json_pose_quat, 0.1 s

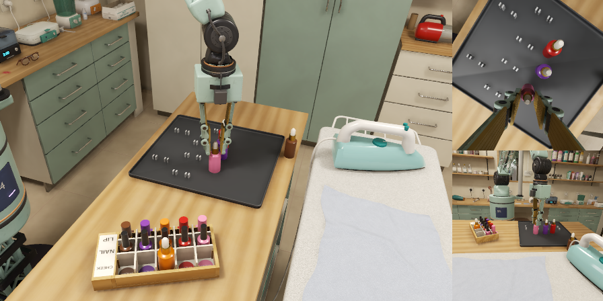R 675 295 96, -1 0 -100, 89 45 -1, 32. Camera 956 -569 729, -22 78 -58, 95 30 4
{"arm": {"position": [0.675, 0.295, 0.096], "rotation": [0.001, -0.525, -0.851, 0.002], "gripper": 0.032}}

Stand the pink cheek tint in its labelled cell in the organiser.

{"arm": {"gripper": 0.015}}
